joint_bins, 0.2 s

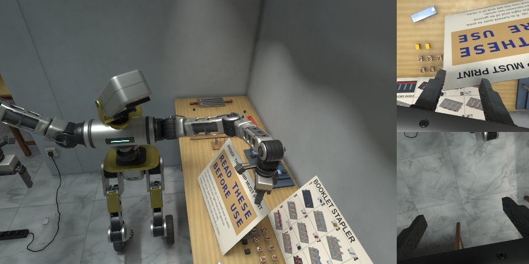R joints 3 124 20 111 130 -96 29, 318 -341 328, 0 0 -100, 0 100 0, 110. L joints 131 61 -113 61 101 -110 71, 446 498 316, 0 0 -100, -95 30 0, 49. Torso joints 368. Base. Camera 933 192 1009, -77 14 -63, 15 99 4

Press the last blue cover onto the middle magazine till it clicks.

128 128 128 128 128 128 128 255 117 124 130 132 131 138 123 114 128 128 128 128
